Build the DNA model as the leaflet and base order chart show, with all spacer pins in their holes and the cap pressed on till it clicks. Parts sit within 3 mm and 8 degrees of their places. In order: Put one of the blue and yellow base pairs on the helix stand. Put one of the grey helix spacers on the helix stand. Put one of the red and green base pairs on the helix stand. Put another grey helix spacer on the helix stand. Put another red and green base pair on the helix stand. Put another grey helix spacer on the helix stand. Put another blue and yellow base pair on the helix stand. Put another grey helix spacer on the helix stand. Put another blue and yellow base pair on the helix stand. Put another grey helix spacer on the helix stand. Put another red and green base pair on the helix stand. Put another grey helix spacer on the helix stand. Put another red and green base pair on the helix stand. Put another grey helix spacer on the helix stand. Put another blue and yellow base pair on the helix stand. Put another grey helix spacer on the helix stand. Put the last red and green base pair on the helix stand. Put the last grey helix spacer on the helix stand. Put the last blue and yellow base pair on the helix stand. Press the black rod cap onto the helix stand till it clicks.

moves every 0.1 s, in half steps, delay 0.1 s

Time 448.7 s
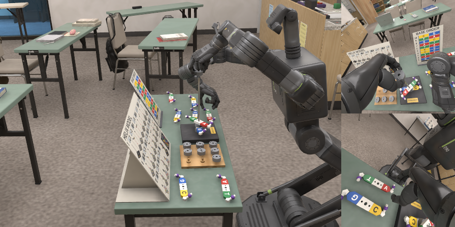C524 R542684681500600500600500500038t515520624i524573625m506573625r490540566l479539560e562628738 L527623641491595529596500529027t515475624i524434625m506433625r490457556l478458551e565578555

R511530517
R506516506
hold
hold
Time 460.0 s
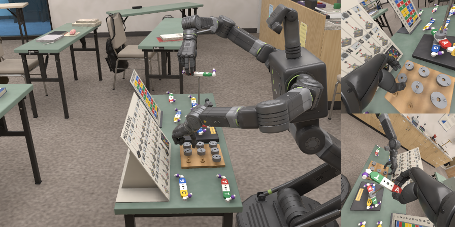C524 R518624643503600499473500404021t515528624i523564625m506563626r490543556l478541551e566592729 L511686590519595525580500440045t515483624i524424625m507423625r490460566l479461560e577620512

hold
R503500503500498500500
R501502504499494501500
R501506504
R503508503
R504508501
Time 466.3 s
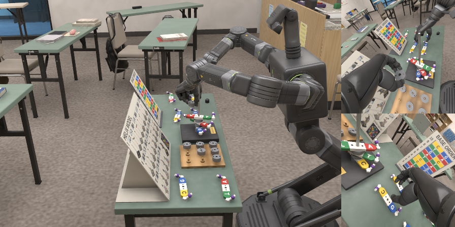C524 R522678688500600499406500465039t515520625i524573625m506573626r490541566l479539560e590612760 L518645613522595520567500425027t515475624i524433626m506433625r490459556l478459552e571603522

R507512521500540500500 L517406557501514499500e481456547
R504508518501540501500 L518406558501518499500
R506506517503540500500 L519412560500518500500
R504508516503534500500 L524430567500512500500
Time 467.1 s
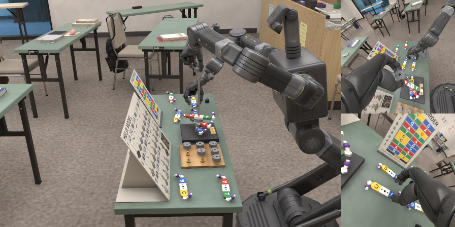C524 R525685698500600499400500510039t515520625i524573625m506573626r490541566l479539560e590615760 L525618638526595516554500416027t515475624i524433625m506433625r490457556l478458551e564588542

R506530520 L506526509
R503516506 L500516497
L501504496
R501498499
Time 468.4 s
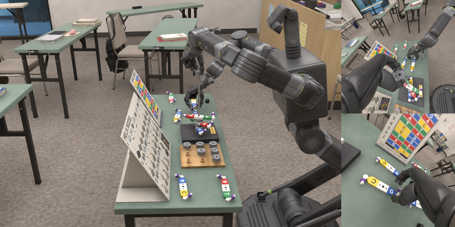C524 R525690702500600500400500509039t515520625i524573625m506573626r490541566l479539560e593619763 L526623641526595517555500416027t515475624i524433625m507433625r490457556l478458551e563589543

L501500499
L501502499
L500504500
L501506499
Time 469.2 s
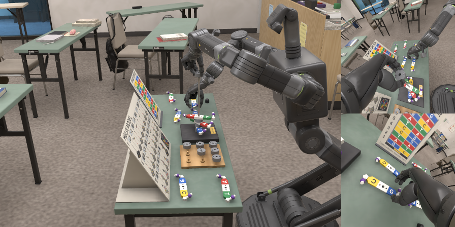C524 R525690702500600499400500509039t515520625i524573625m506573626r490541566l479539560e593619763 L526625641526595517555500416027t515475624i524433625m507433625r490457556l478458551e562590543

L501508499
L501508499
L501508499
hold
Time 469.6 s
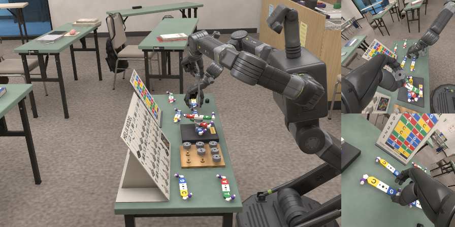C524 R525690702500600500400500509039t515520625i524573625m506573626r490541566l479539560e593619763 L526627641526595516555500416027t516475624i524433625m507433625r490457556l478458551e561591543

hold
hold
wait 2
L503496500
hold
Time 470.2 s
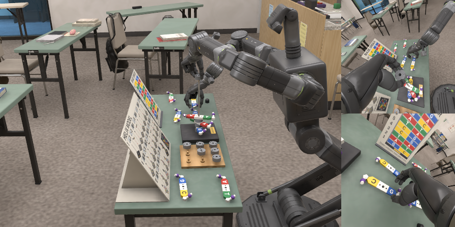C524 R525690702500600500400500509039t515520625i524573625m506573626r490541566l479539560e593619763 L526628641526595517555500416027t516475624i524433625m507433625r490457556l478458551e561591543

Lt502478493i497513496
hold
hold
L504512499
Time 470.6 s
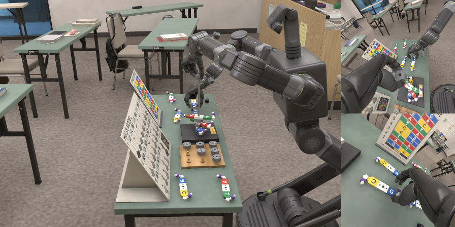C524 R525690702500600500400500509039t515520625i524573625m506573626r490541566l479539560e593619763 L526628641526595516555500416027t515475624i523433625m507433625r490457556l478458551e561591543

L503528497
L503550497e494516494
L503566497e493520493
L503584497e492526491
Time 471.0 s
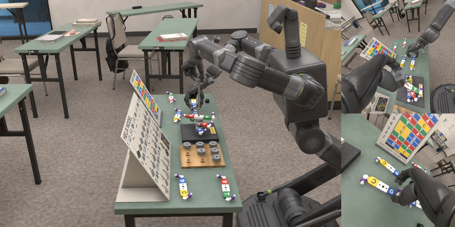C524 R525690702500600499400500509039t515520625i524573625m506573626r490541566l479539560e593619763 L526635641526595516555500416027t515475624i523433625m507433625r490457556l478458551e560594542

L501596499e486536494
L501602499e482542498
L503600497e484540498
L503588497e486538500
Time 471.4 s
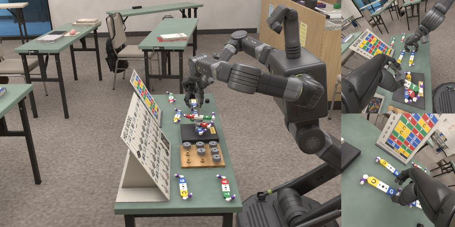C524 R525690702500600499400500509039t515520625i524573625m506573626r490541566l479539560e594619763 L526653641526595516554500416027t515475624i523433625m507433625r490457556l478458551e558600541

L501574499e487530504
L501552499t501478494
L503536497
L503524497
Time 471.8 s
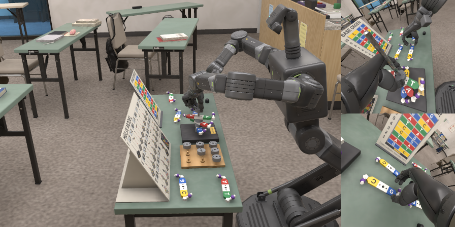C524 R525690702500600499400500509039t515520625i524573625m506573626r490541566l479539560e594619763 L526669641526595517555500416027t515475624i523433625m507433625r490457556l478458551e556606541

L501516499
L501510499
L501508499
hold
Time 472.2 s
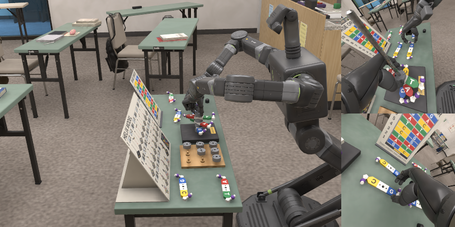C524 R525690702500600499400500509039t515520625i524573625m506573626r490541566l479539560e594619763 L526674641526595517555500416027t514475624i523433625m507433625r490457556l478458551e555608542

L501500499
hold
hold
hold
R503506500 L503500497t502489498i499506499m500504499
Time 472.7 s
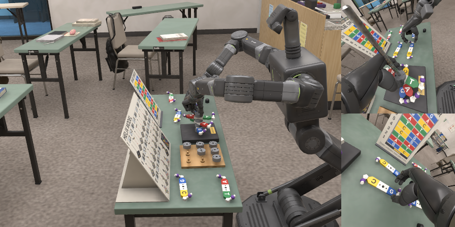C524 R525690702500600499400500509039t515520625i524573625m506573626r490541566l479539560e593619763 L526674641526595517555500416027t514475624i523433625m507433625r490457556l478458551e555608542

R504518499 Lt500499500i500501500m500501500
R503528500 Lt500501500i500499500m500499500
R501532499 Lt500501500i500498500m500498500
R501530499 Lt500502500i500498500m500497500
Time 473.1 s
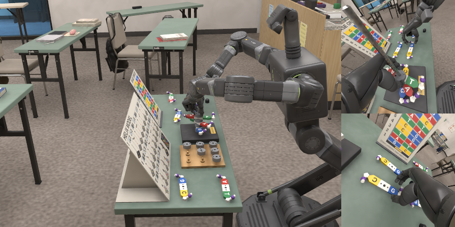C524 R526695702500600500400500509039t515520625i524573625m506573626r490541566l479539560e592621762 L526674641526595517555500416030t514477624i523432625m507432625r490457556l478458551e555608542

R503524497501500501500t500504500i500497500m501496500 L500496497t500502500i500497500m500497500
R501516499t500506500i500495500m501494500 L492482491t500507500i500493500m500491501r500501504l500501503
R501512499t500506500i500495500m500494500 L480466483t501505500m500491501
R501506499t500505500i500494500m500494500 L478458469t501503500m500494500r500502507l501502506
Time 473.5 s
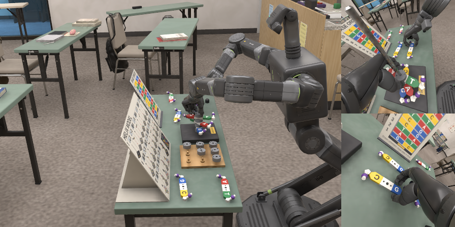C524 R526700702500600500400500509031t515524625i524570626m507569626r490541566l479539560e591623762 L525672640526595516555500416040t514481624i523427626m507426625r490458558l478459552e555609541

Rt500505500i500495500m500494500 L482460453m500499500l500501503e519498468
Rt500506500i500494500m500494500 L495474432r500500503l500500503e530500451
Rt500503500i500494500 L506488415r500500502l500500502e540510435
Rt500504499i500499500m500498499 L512502418500496500500r500500502e543514435
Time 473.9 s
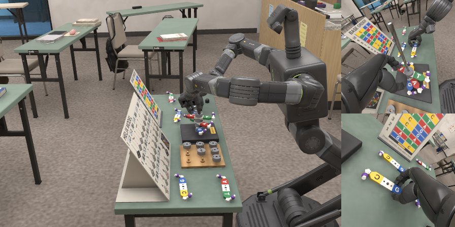C524 R525700702500600500400500509024t515525625i524564626m506564626r490541566l479539560e591623762 L522666629526595517555500416044t515483624i523424626m507423625r490459563l478460557e561609530

Rt501512497i499496499m500495498r500500499l500500499 L510512428500490500500r500501503e541510445
Rt502520494i498493497m500491496r500500497l501500497 L509516441500480500500r500500502l501500501e540500455
R503498500t503525492i498490496m499489495 L509520446500472500500r500500501e540494461
R503476500r500500497 L509526441500468500500e544496459
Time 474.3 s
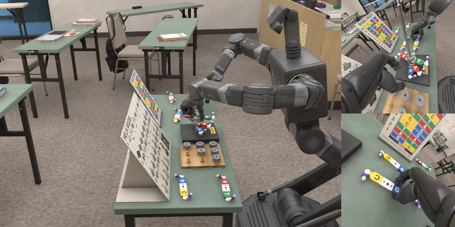C524 R525700702500600500400500509022t514527625i524563626m507563626r490541565l479539559e591623762 L523668616524595519561500421044t515483624i523424626m507423626r490460566l478460558e568610522

R501446499i499489497m499488495r500500497l501501497 L509530435500468500500l500501501
R500422489 L510530439500468500500
R502418479500498500500r500500497 L509526449500468500500
R499438479500490500500r500500497l500500498e500472497 L506522460500470500500
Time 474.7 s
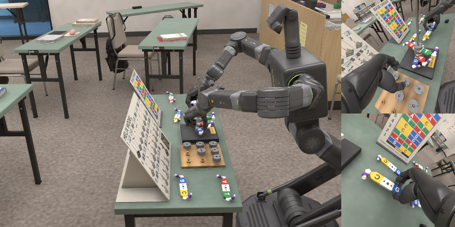C524 R526689700500600500400500509021t515528624i524563626m506563626r490541561l480540555e593619762 L525675602518595525580500440044t515483624i523424626m507423626r490459566l478461560e580610512

R499466484500482500500 L504522465500474500500e527522479
R500480489500474500500i498489496r500501497l500500498 L506530460500484500500
R500480489500468500500 L507540456
R499466479499464499500 L504536468
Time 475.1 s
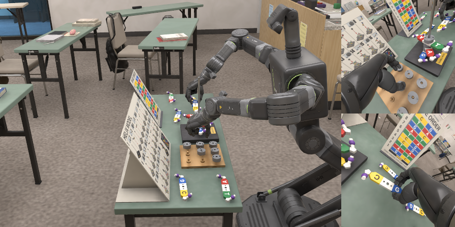C524 R525682697500600500400500495021t515527624i524563626m506563626r491541558l479540552e595616763 L526681594515595528588500453044t515483624i523424626m507423626r490459566l478461560e586615507

R499456470499462499500r499501499l500501499 L503528483
R497450463499460501500 L501516493
R497452463499460501500e494474491
R499452465499460499500r500501499l500501499e492472491 L503498500
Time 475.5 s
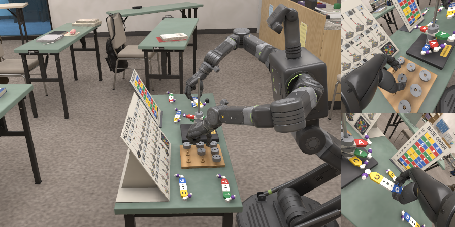C524 R525674692500600500404500471021t515527624i523563625m506563626r490542557l479541551e595614762 L526686590514595528588500452044t515483624i523424626m507423626r490459566l478461560e586617506

R499450465499460499500
R499448465497460500500
R499452465500460500500
R496450465500460500500
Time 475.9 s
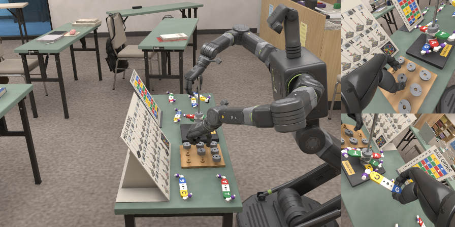C524 R524663683501600499419500442021t515527624i523563625m506563626r490543556l478542551e591609759 L526686590514595528588500452044t515483624i523424626m507423626r490459566l478461560e587617506

R496452465500460500500
R499452465499460499500
R500452466499460499500
R499450465499460499500
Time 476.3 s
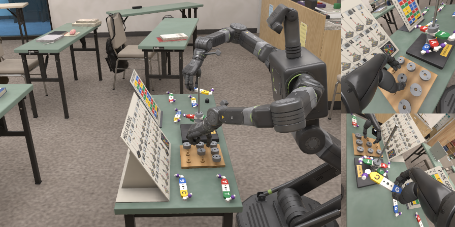C524 R523653676502600499439500420021t515527624i523563625m506563626r490543556l478542551e585606755 L526686590514595528588500452044t515483624i523424626m507423626r490459566l478461560e587617506

R497450466500462500500
R497450463500460500500e466482469
R499452465499460499500
R499450465499460499500
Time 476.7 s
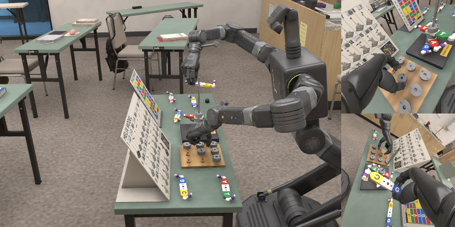C524 R522644669502600500461500408021t515527624i523563625m506563626r490543556l478542551e579604750 L526686590514595528588500452044t515483624i523424626m507423626r490459566l478461560e587617506

R499452465500460500500
R499452465500460500500
R497452466499462499500
R497454466499462499500e462486447
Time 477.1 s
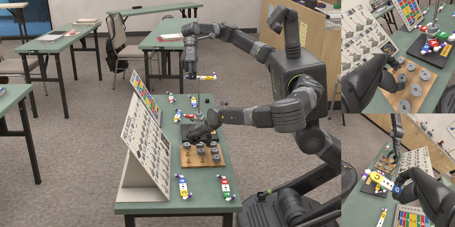C524 R521633661503600500493500400021t515527624i523563625m506563626r490543556l478542551e569601739 L526686590514595528588500452044t515483624i523424626m507423626r490459566l478461560e587617506

R499458470500462500500e466482446
R500468477500464500500
R502478484500464500500
R500480486500470500500
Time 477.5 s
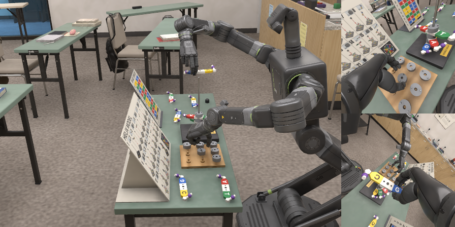C524 R521626655503600500520500402021t515527624i523563625m506563626r490543556l478542551e562599729 L526687590515595528588500452044t515483624i523424626m507423626r490459566l478461560e587617506

R500478480500478500500
R497470458501488499500
R496466434e481474432
R496480428
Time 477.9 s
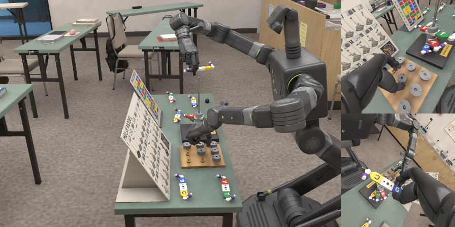C524 R520621648504600501534500406021t515527624i523563625m506563626r490543556l478542551e558596718 L526686590514595528588500452044t515483624i523424626m507423626r490459566l478461560e587617506

R498502441
R499520467t501523493
R500526492499500501500
R501518501
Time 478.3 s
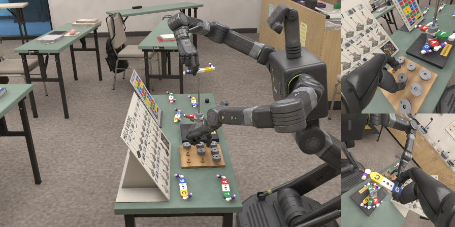C524 R519622637504600502534500406021t514527625i523563625m506563626r490543556l478542551e556596713 L526687590515595528588500452044t515483624i523424626m507423626r490459566l478461560e587617506

hold
hold
hold
hold
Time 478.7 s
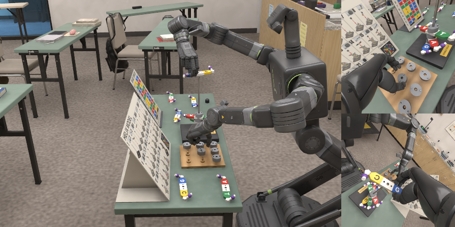C524 R519624637503600501534500406021t514527625i523563625m506563626r490543556l478542551e555597713 L526686590514595528588501452044t515483624i523424626m507423626r490459566l478461560e587617506

hold
R503500506 L501498504
L500498506
R503498506
hold
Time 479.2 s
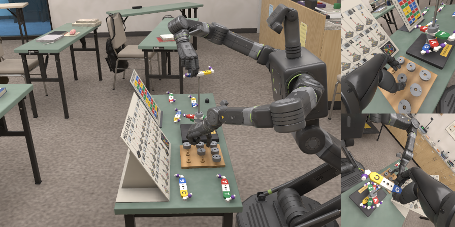C524 R519624638503600501534500406021t514527625i523563625m506563626r490543556l478542551e555597713 L526687590515595528588500452044t515483624i523424626m507423626r490459566l478461560e586617506

hold
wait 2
R503502500497500500500
R503504500
R503506500
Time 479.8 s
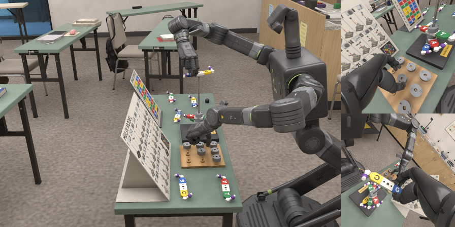C524 R519624638503600500534499406021t514527625i523563625m506563626r490543556l478542551e555598714 L526687590514595528588501452044t515483624i523424626m507423626r490459566l478461560e586617506

R503506503
R503508503
R503508503
R503508500
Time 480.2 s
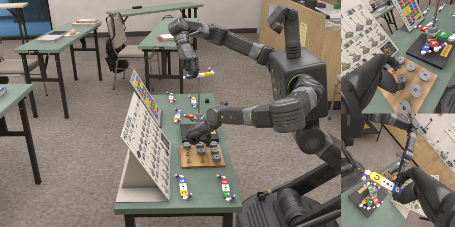C524 R519626638503600500534499406021t514527625i523563625m506563626r490543556l478542551e555599715 L526687590514595528588500452044t515483624i523424626m507423626r490459566l478461560e586617506

R501506501
R503506503t503523493
R503504503e500500500
Re503494500
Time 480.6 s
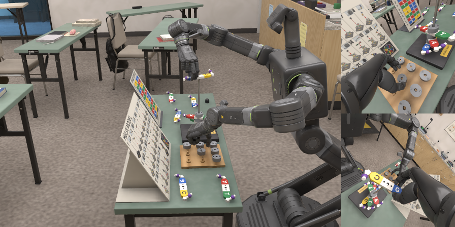C524 R519628638503600500534499406021t514527625i523563625m506563626r490543556l478542551e555599715 L526687590514595528588500452044t515483624i523424626m507423626r490459566l478461560e586617506

hold
hold
R503500503
hold
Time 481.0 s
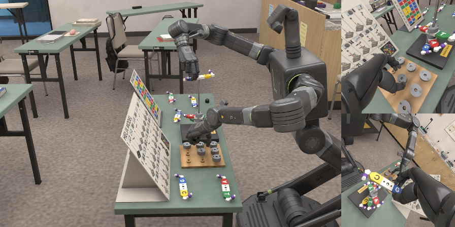C524 R519628638503600500534499406021t514527625i523563625m506563626r490543556l478542551e555599715 L526686590514595528588501452044t515483624i523424626m507423626r490459566l478461560e586617506

R501510501500498500500
R501522501
R503544503
R503560503
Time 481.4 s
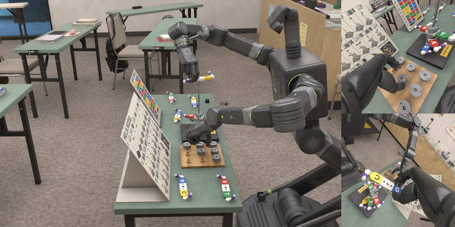C524 R519631637503600500535499406021t514527625i523563625m506563626r490543556l478542551e555600715 L526687590514595528588500452044t515483624i523424626m507423626r490459566l478461560e586617506

R503580503e493540516
R501594501e493540513
R501600501e493546513
R503596503e493546510
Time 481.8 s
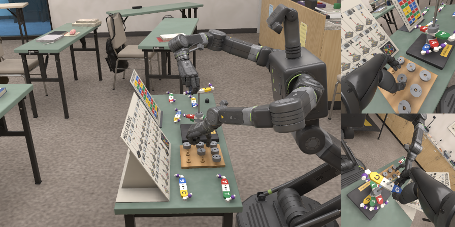C524 R519647638504600500535499406021t514527625i523563625m506563626r490543556l478542551e554608718 L526687591515595528588500452044t515483624i523424626m507423626r490459566l478461560e586617506

R503582503e493540504
R501562501e494530500
R503544500
R501530501
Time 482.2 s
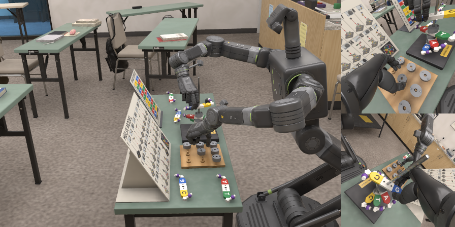C524 R519666638504600500535499406021t514527625i523563625m506563626r490543556l478542551e552617720 L526686591514595528588501452044t515483624i523424626m507423626r490459566l478461560e586617506

R503516503
R503510503
R501506501
R501504501
